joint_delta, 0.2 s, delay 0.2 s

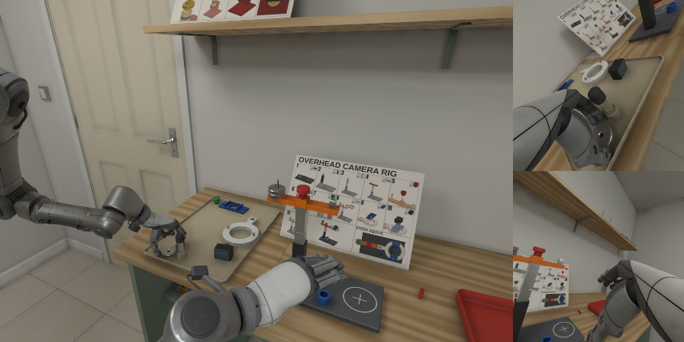R joints 32 17 -50 84 -28 -21 87, 709 78 224, 46 59 -66, 75 14 64, 104, tips 9 -10 133, 25 112 135, 6 113 135, -11 113 131. L joints -33 22 -10 125 -15 -66 57, 308 420 23, -1 0 -100, -77 -64 0, 51, tips 13 -17 134, 25 -84 136, 7 -84 135, -11 -44 71. Torso joints 860. Base. Camera 640 -343 624, -5 92 -38, 100 5 -1

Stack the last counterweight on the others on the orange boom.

R500500500499500500500500t500500500i500500500m500500500r500500500 L500497500490497510502493t501496500i500505500m500505500r500500500 B500500500
